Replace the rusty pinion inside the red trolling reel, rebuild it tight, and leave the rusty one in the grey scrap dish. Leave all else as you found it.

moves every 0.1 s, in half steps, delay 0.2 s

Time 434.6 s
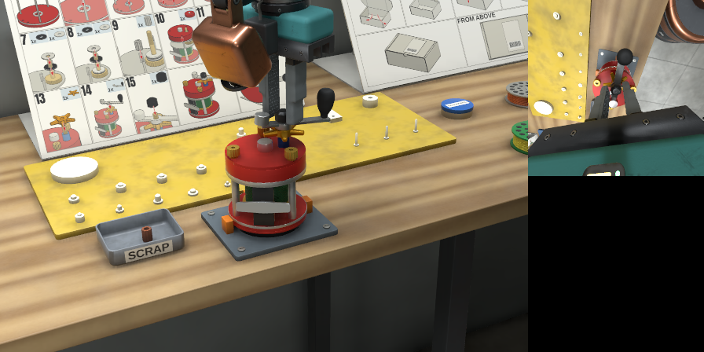C527 R502595472500600500585500447018

R503498501500628500500
R503498500500648500500
R503498500500654500500
R503498499500648500500
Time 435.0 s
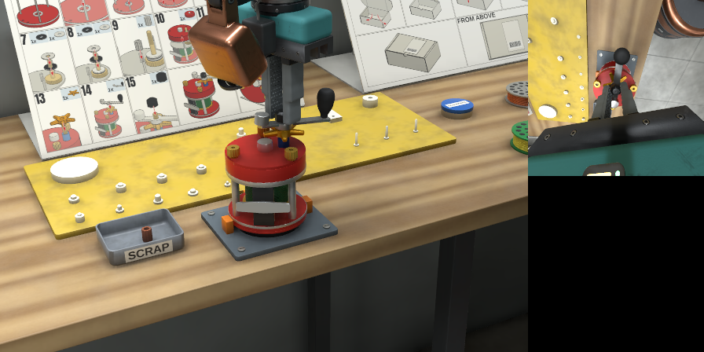C527 R502595472500600500557500418017

R502498501500610500500
R502496500500558500510
R502496500500482500507
R502496500500418500500
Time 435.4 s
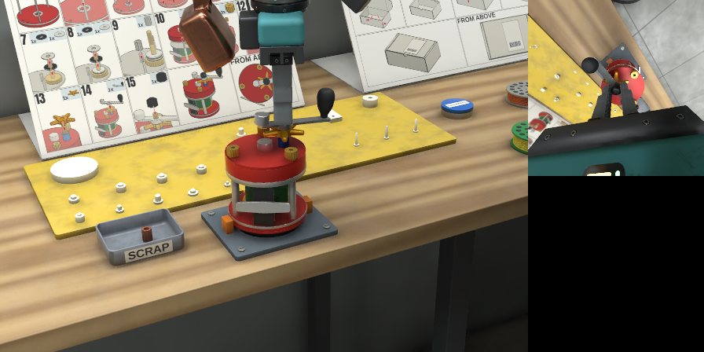C527 R502595472500600500488500401017

R504498499500374500500
R504498500500352500500
R502498500500346500500
R502498501500350500500
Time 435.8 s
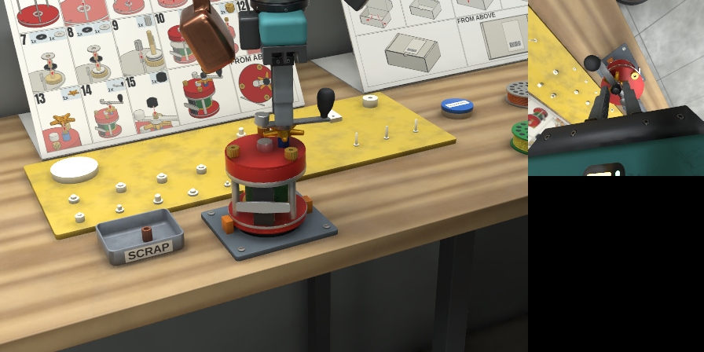C527 R502595472500600500526500403024

R503498499500390500500
R503498500500442500488
R503496500500518500500
R503496501500582500500
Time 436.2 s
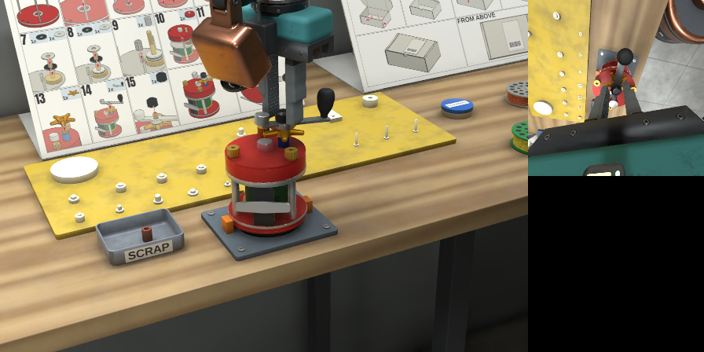C527 R502595472500600500583500445021

R503496501500626500500
R503496500500648500500
R503496500500654500500
R503496499500650500500
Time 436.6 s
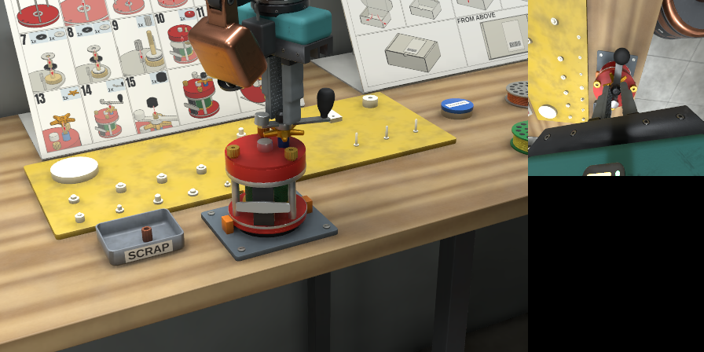C527 R502595472500600500548500412017

R502496501499610502500
R502496500500558502510
R502496500500482502507
R502496500500418500500
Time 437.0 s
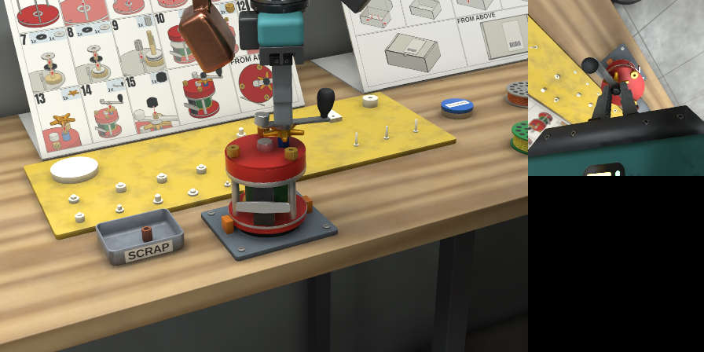C527 R502595472500600500485500401025

R502498500500374500500
R502498500500352500500
R502498500500346500500
R503498499500350500500
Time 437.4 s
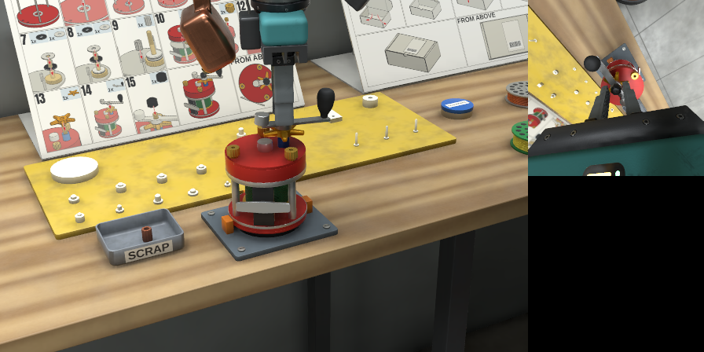C527 R502595472500600500535500407024

R503498499500390500500
R503498500500442500488
R503498500500518500500
R503498501500582500500
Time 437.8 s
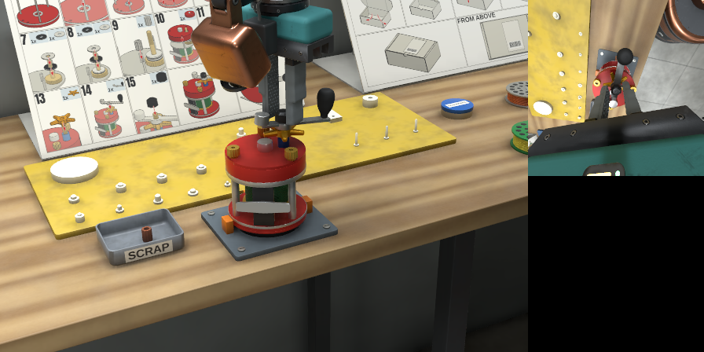C527 R502595472500600500583500445020

R503498501500626500500
R503498500500648500500
R503498500500654500500
R503498499500650500500
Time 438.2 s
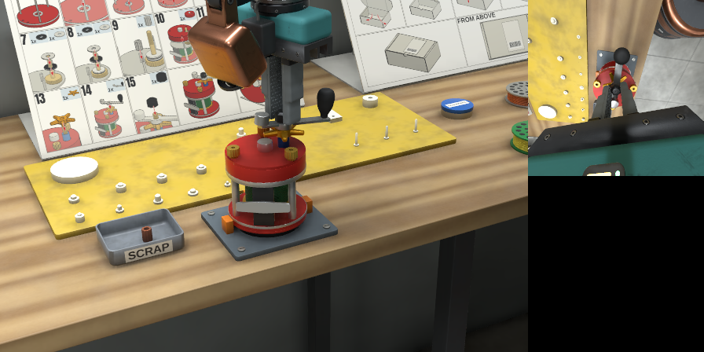C527 R502595472500600500557500418017

R502498501500610500500
R502498500500558500510
R502496500500482500507
R502496500500418500500
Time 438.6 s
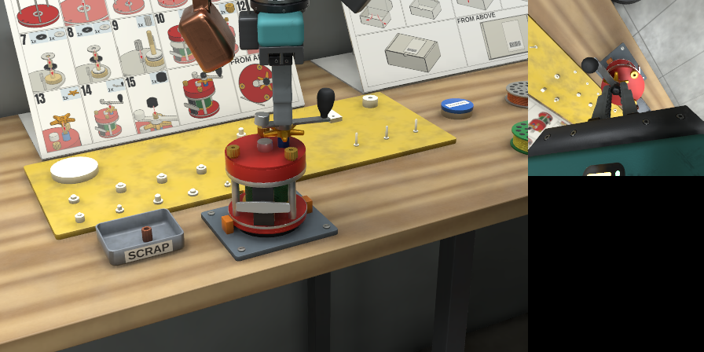C527 R502595472500600500485500401026

R504496499500374502500
R504498500500352502500
R504498501500346500500
R502498501500350500500
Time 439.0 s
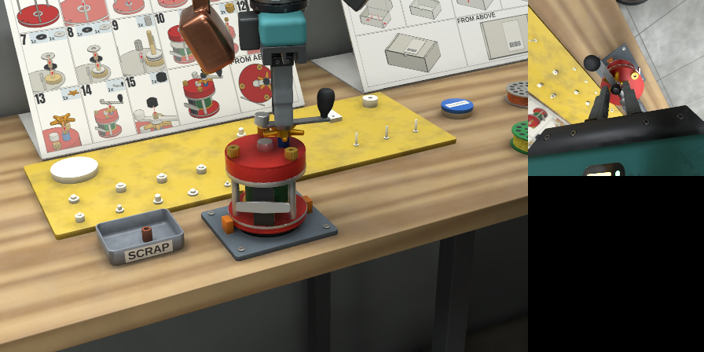C527 R502595472500600500526500403024

R502498501500390500500
R503498500500442500488
R503496500500518500500
R502496499500582500500
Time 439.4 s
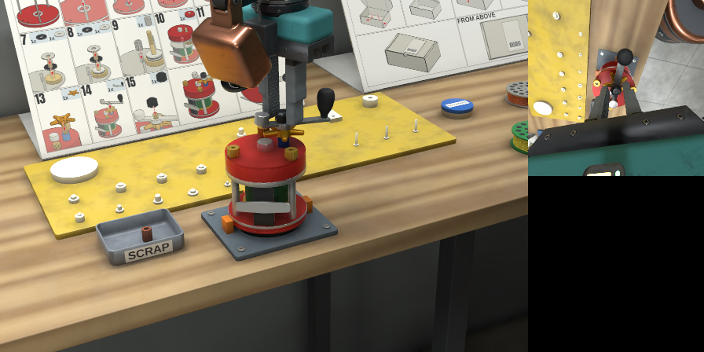C527 R502595472500600500585500447021

R502496499500626500500
R502496499500648500500
R503496500500654500500
R502496501500650500500
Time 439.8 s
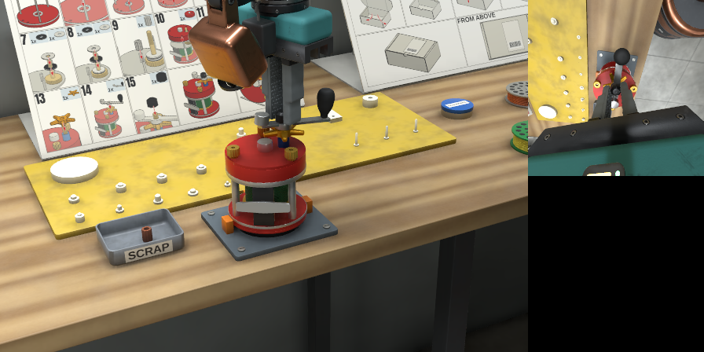C527 R502595472500600500557500418017

R502496501500610500500
R502496500500558502510
R502496500500482502507
R502498500500418502500
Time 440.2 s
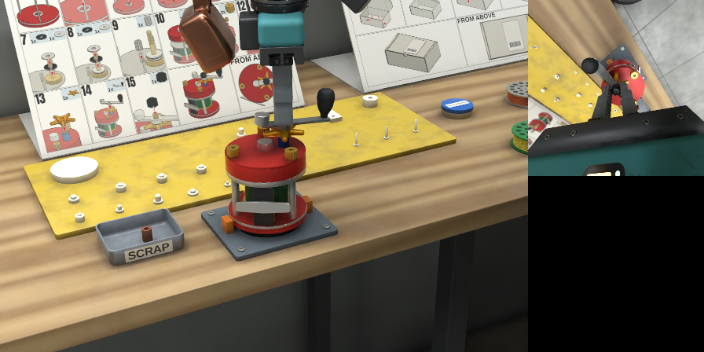C527 R502595472500600500485500401027

R502498500500374500500
R502498500500352500500
R502498500500346500500
R503498499500352500500
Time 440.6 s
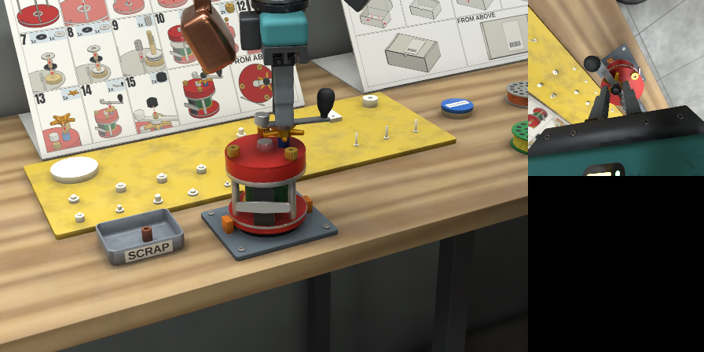C527 R502595472500600500526500403024

R503498499500390500500
R503496500500442500488
R503496500500518500500
R503496501500582500500
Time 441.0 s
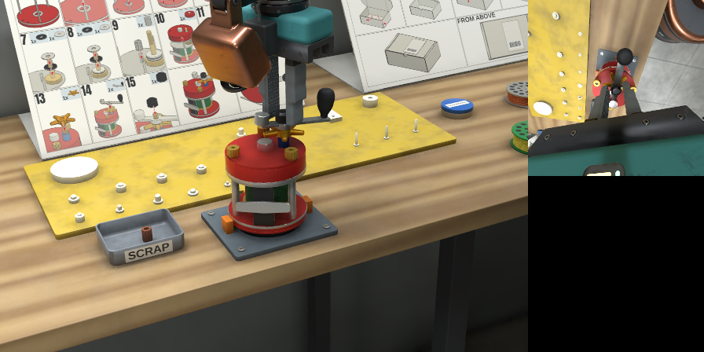C527 R502595472500600500583500445024

R503496501500626500500
R503498500500648500500
R503498500500654500500
R503498499500650500500
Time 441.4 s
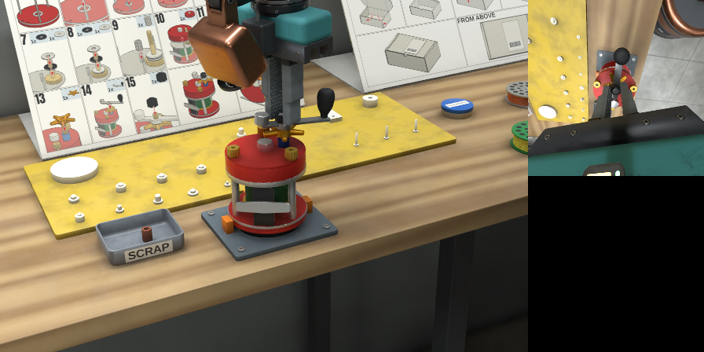C527 R502595472500600500557500418017

R502498501500610500500
R502496500500566500500
hold
hold
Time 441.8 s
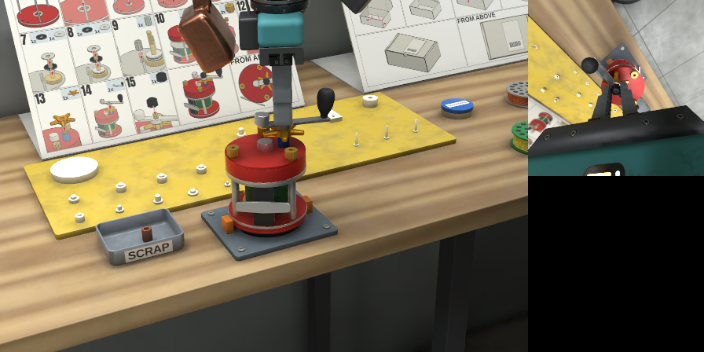C527 R502595472500600500488500401017

hold
hold
R502496500500454500510
R502496500500406500507
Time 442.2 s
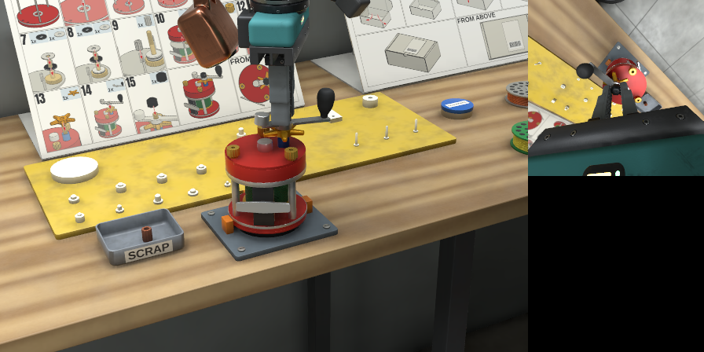C527 R502595472500600500480500402017

R502498500500366500500
R504498500500350500500
R504498501500346500500
R504498501499352502500
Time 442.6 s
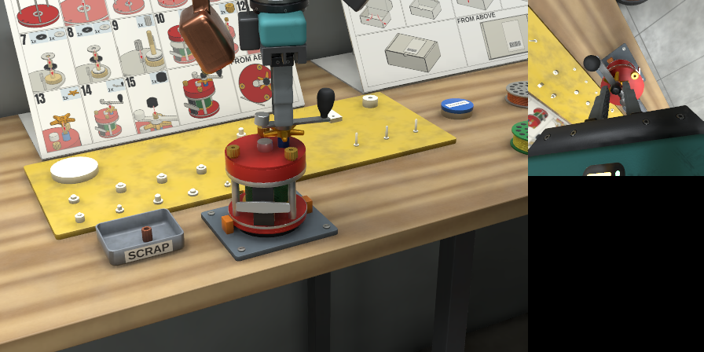C527 R502595472500600500536500407024

R503498499499390502500
R503498500499442501488
R502496499500518500500
R503498501500582500500
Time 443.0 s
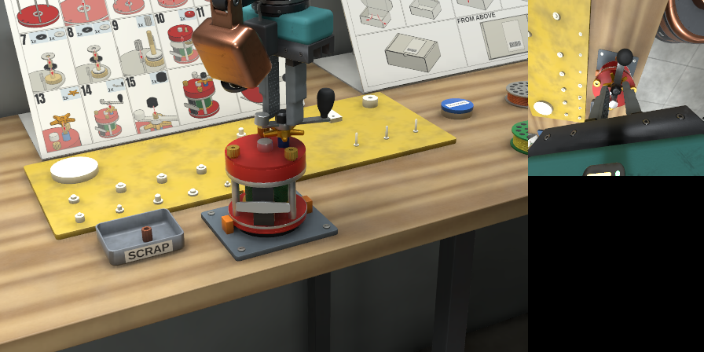C527 R502595472500600500583500445024

R503498501500626500500
R503498500500648500500
R503498500500654500500
R503498499500650500500
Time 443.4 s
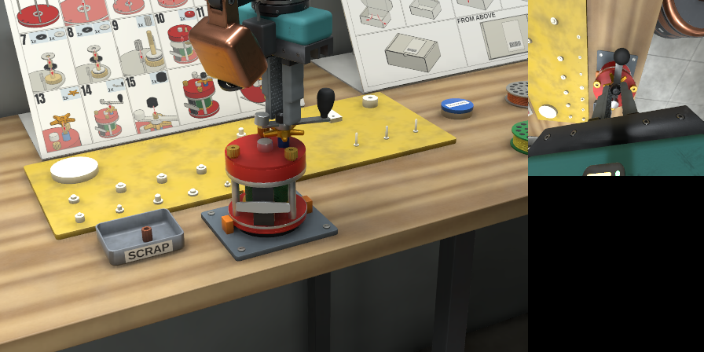C527 R502595472500600500557500418017

R502498501500610500500
R502498500500558500510
R502496500500482500507
R502496500500418500500
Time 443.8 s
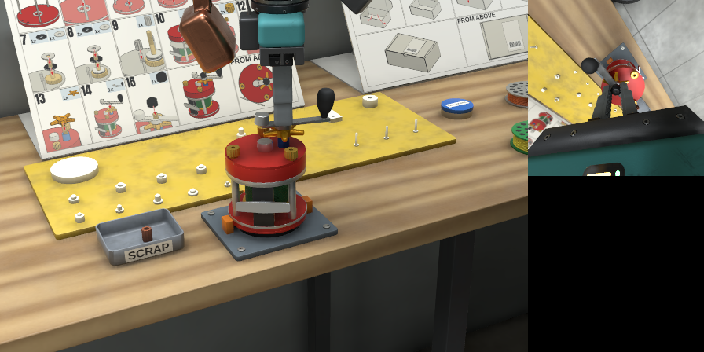C527 R502595472500600500488500401018

R502496500500374500500
R502498500500352500500
R502498500500346500500
R503498499500350500500
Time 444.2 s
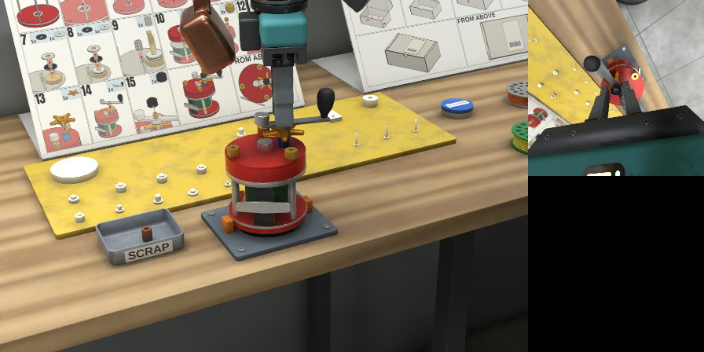C527 R502595472500600500535500406024

R503496499500390500500
R503496500500442500488
R503498500500518500500
R503498501498582501500
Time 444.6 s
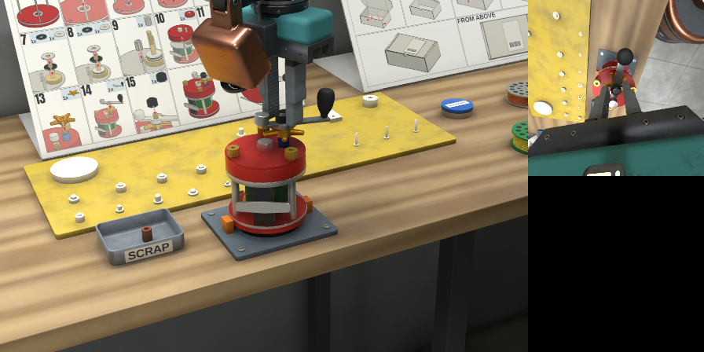C527 R502595472500600501583500445024

R503498501498626501500
R503498500500648500500
R503498500500654500500
R503498499500650500500
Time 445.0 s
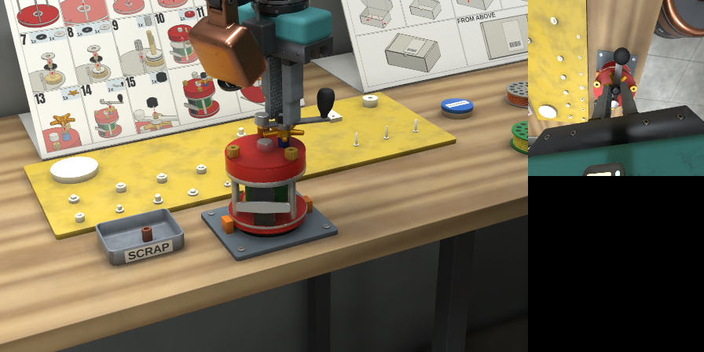C527 R502595472500600500557500418017

R502498501500610500500
R502498500500558500510
R502498500500482500507
R502498500500418500500
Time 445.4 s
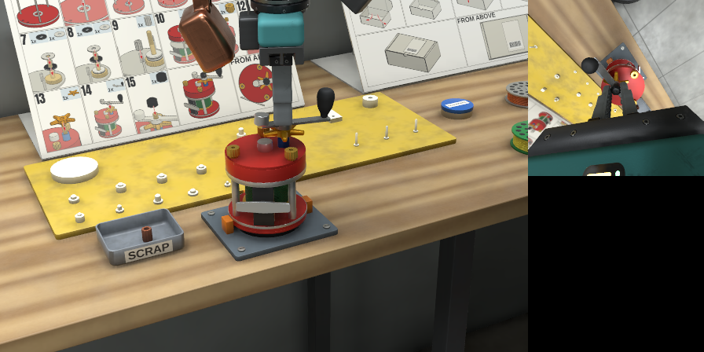C527 R502595472500600500488500401017

R504498499500374500500
R504496500500352500500
R504496501500346500500
R502496501500350500500
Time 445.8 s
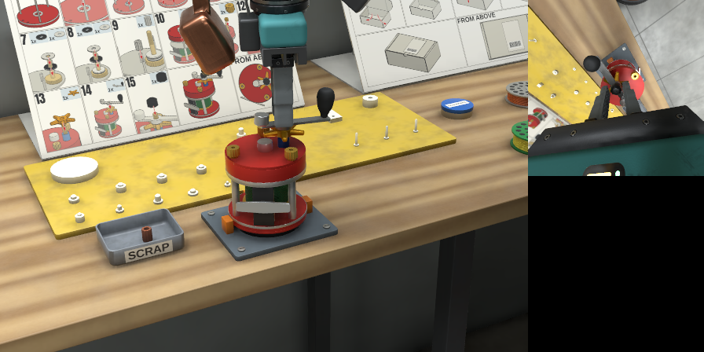C527 R502595472500600500526500403024

R503498499500390500500
R503498500500442500488
R503498500500518500500
R503498501498582501500
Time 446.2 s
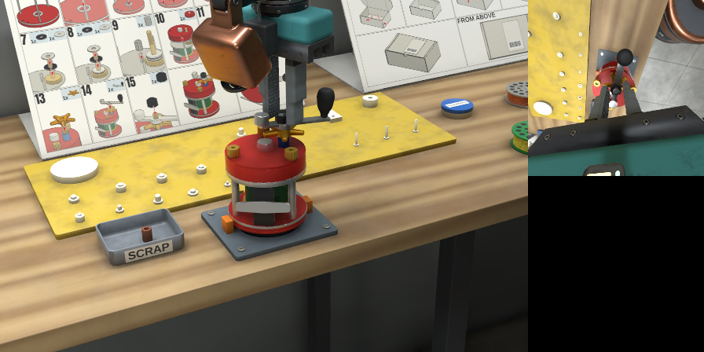C527 R502595472500600500583500445024

R503498501498626501500
R503498500500648500500
R503498500500654500500
R503498499500650500500
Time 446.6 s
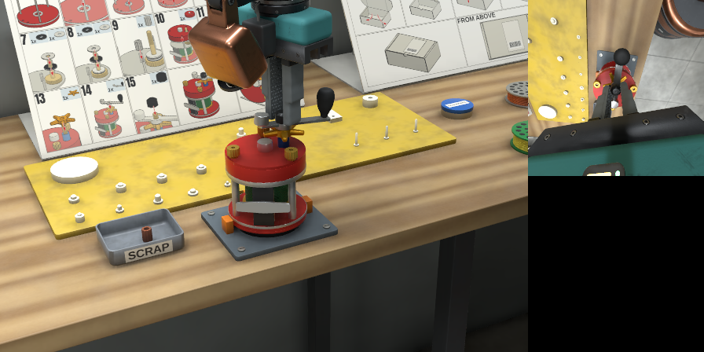C527 R502595472500600500557500418017

R502498501500610500500
R502498500500558500510
R502498500500482500507
R502498500500418500500
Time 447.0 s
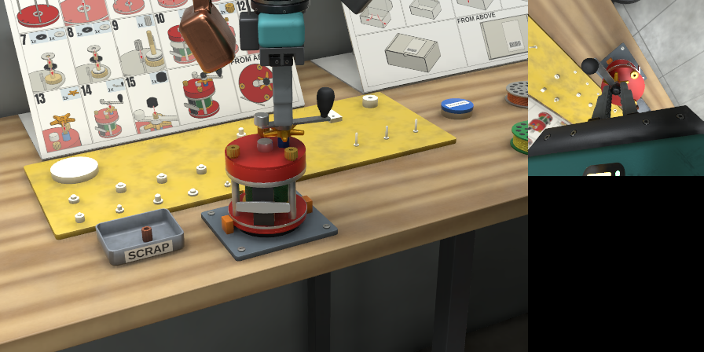C527 R502595472500600500488500401017

R502496500500374500500
R502496500500352500500
R502496500500346500500
R503498499500350500500
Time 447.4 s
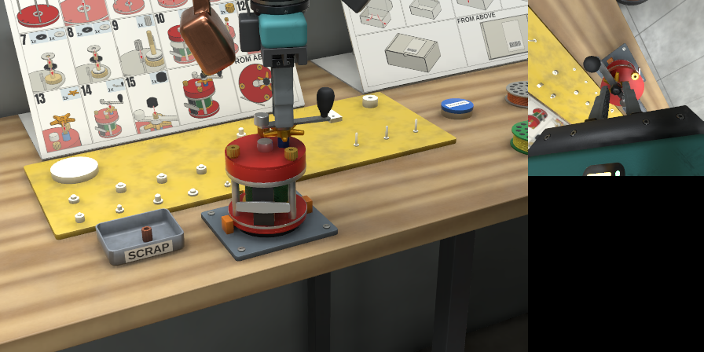C527 R502595472500600500526500403024

R503498499500390500500
R503498500499442501488
R503496500498518501500
R503496501500582500500
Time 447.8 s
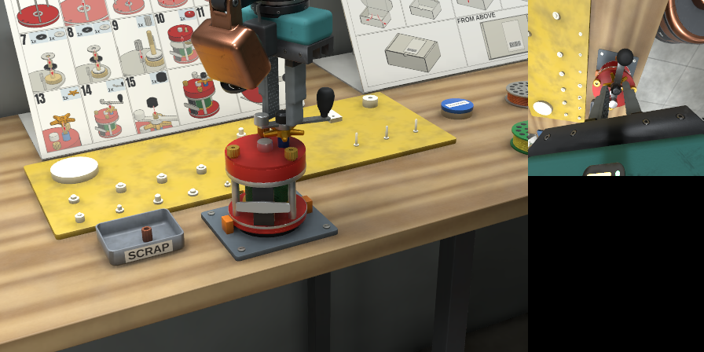C527 R502595472500600500585500447021

R503496501500626500500
R503496500500648500500
R503496500500654500500
R503496499500650500500
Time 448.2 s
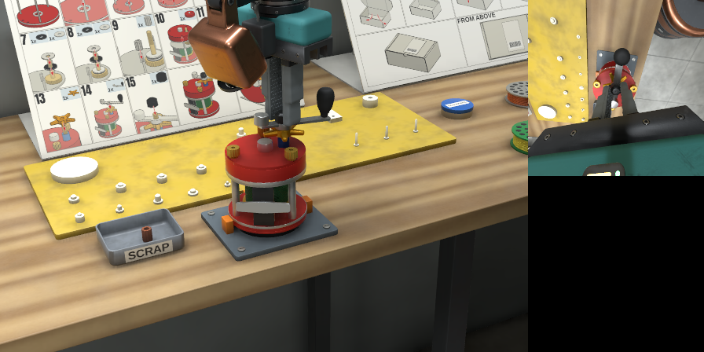C527 R502595472500600500557500418017

R502496501500610500500
R502496500500558500510
R502496500500482500507
R502496500500418500500
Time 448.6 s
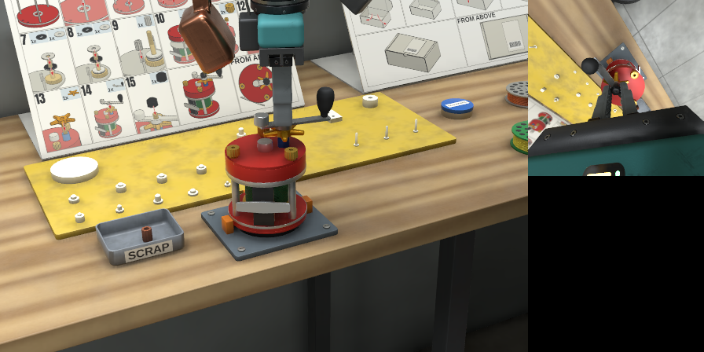C527 R502595472500600500485500401017

R502496500500374500500
R502496500500352500500
R502496500500346500500
R504498500500350500500
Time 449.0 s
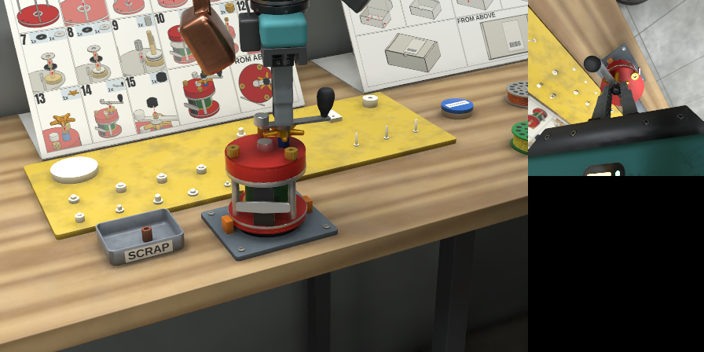C527 R502595472500600500536500407024

R504498500500390500500
R503498500500442500488
R503498500500518500500
R503498501500582500500
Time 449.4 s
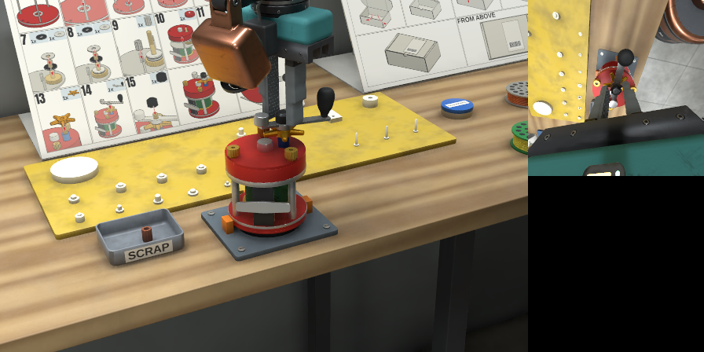C527 R502595472500600500585500447017

R503498501500626500500
R503498500500648500500
R503498500500654500500
R502498501500650500500
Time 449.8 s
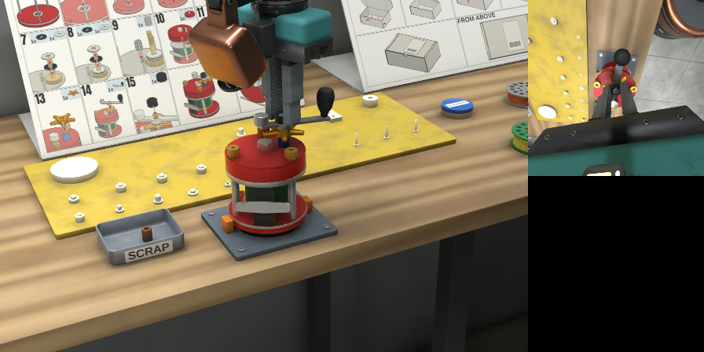C527 R502595472500600500557500418017

R502498501500610500500
R502498500500566500500
hold
hold
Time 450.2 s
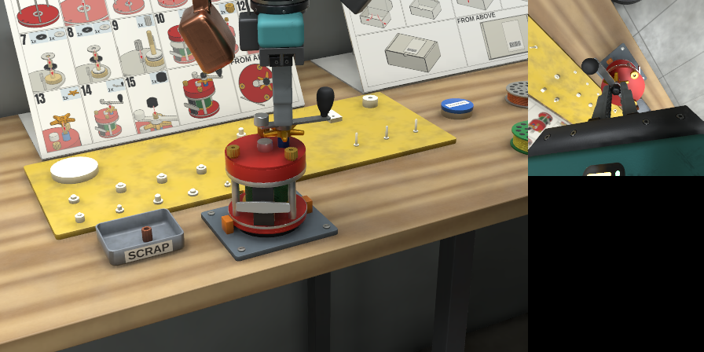C527 R502595472501600500485500401017

hold
hold
R502498500500454502510
R502498500500408502507
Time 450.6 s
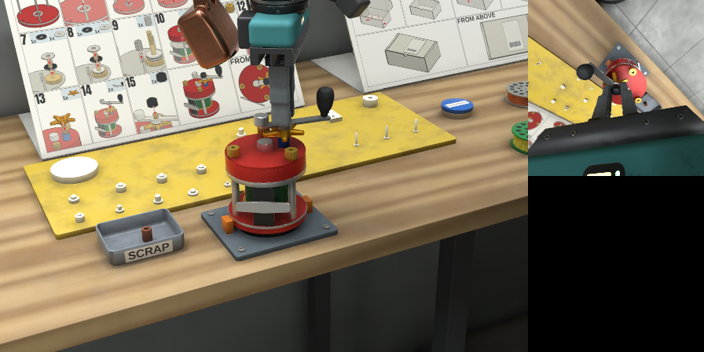C527 R502595472501600500481500402017

R502498500500366502500
R502496500500350500500
R502496500500344500500
R502498501500352500500
